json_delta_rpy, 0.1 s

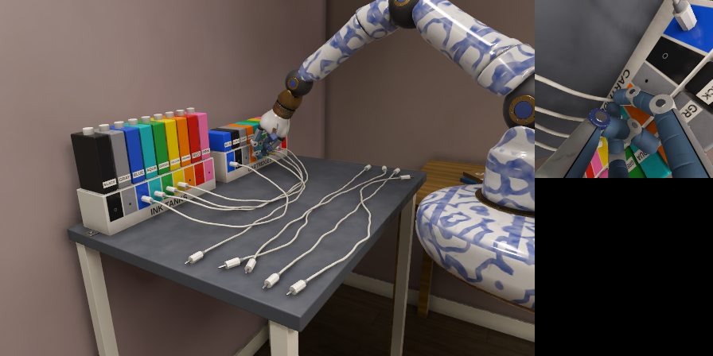R 739 -99 61, 56 2 -83, 83 4 56, 21, tips 0 28 101, 9 -11 140, -8 -11 140. Base. Camera 36 803 352, 57 -76 -31, -81 -59 -4

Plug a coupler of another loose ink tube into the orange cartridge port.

{"arm": {"position": {"x": -0.7, "y": -0.4, "z": -1.2}, "grip": 0.05, "thumb": {"thumb_x": 0.0, "thumb_y": 0.3, "thumb_z": 1.3}}}
